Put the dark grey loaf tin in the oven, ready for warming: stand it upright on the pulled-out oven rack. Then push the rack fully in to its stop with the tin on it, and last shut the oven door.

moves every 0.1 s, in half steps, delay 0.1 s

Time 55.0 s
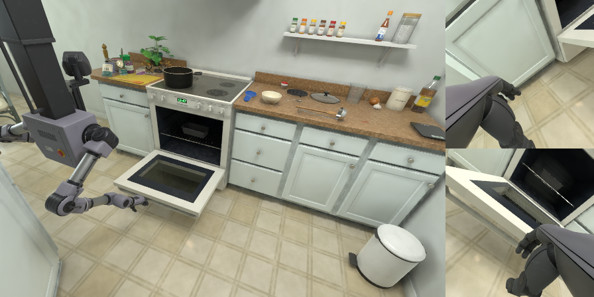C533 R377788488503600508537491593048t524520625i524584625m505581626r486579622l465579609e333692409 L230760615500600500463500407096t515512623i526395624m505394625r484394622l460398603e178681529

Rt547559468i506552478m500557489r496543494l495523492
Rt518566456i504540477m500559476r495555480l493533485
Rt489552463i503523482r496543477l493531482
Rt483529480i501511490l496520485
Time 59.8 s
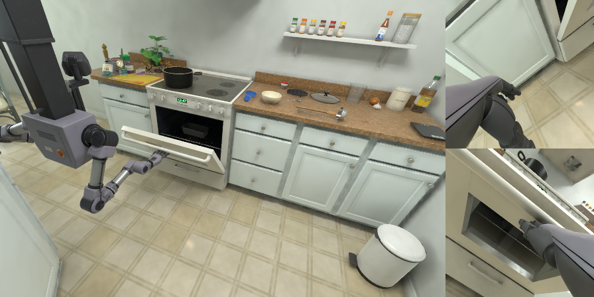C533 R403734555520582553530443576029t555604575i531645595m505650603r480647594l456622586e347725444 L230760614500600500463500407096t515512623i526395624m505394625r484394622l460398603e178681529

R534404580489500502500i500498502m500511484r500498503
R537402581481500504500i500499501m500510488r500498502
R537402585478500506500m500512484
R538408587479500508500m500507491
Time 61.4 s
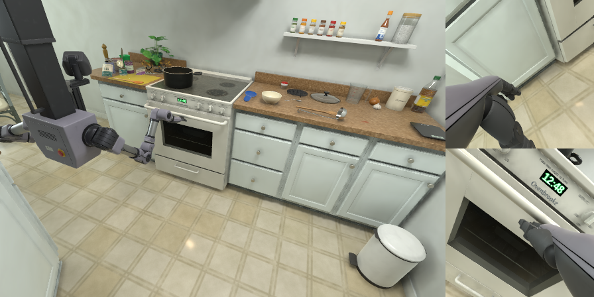C533 R424695606506598517536482592032t555604575i530644596m505658596r480644597l456622586e382711531 L230760615500600500463500407096t515512623i526395624m505394625r484394622l460398603e178681529

R497502499m500496505
hold
Rm500498502
hold
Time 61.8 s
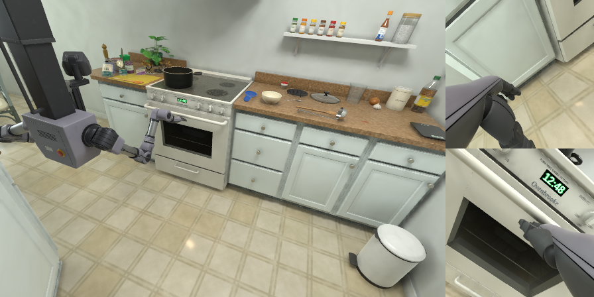C533 R424695606507598518536481591030t555604575i530644596m505654601r480644597l456622586e381711531 L230760615500600500463500407096t515512623i526395624m505394625r484394622l460398603e178681529

R497500490
R489504469
R479506445
R470508423
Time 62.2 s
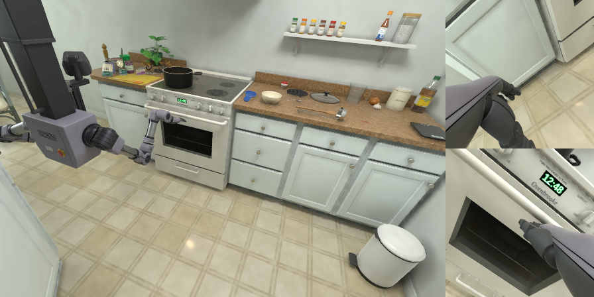C533 R421695600507598518536480591030t555604575i530644596m505653602r480644597l456622586e380714527 L230760615500600500463500407096t515512623i526395624m505394625r484394622l460398603e178681529

R464510410
R463510408
R466508416
R475506436
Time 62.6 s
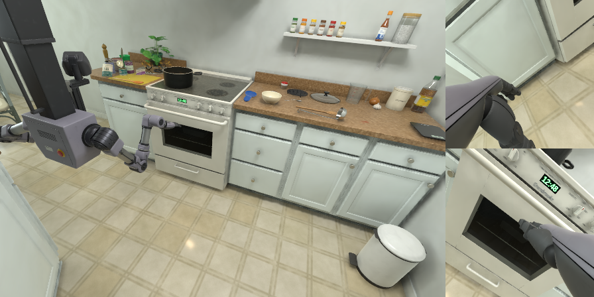C533 R414697581507598519536480591030t555604575i530644596m505653602r480644597l456622586e376722517 L230760615500600500463500407096t515512623i526395624m505394625r484394622l460398603e178681530

R485504460
R494502483
hold
hold
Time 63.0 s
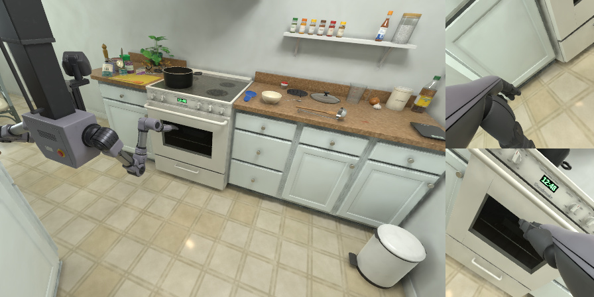C533 R412698576507598518536480591030t555604575i530644596m505653602r480644597l456622586e375724513 L230760615500600500463500407096t515512623i526395624m505394625r484394622l460398603e178681529

hold
hold
hold
hold
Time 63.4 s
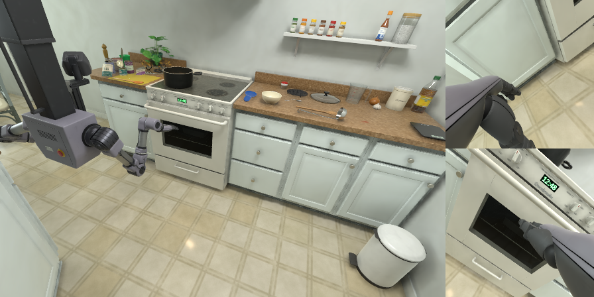C533 R412698576507598518536481591030t555604575i530644596m505653602r480644597l456622586e375724514 L230760615500600500463500407096t515512623i526395624m505394625r484394622l460398603e178681529

hold
hold
hold
hold
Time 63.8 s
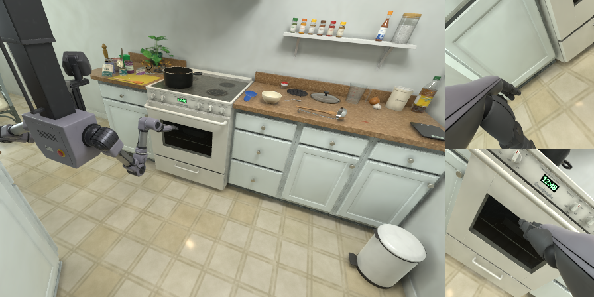C533 R412698576507598518536481591030t555604575i530644596m505653602r480644597l456622586e375724514 L230760615500600500463500407096t515512623i526395624m505394625r484394622l460398603e178681529

done
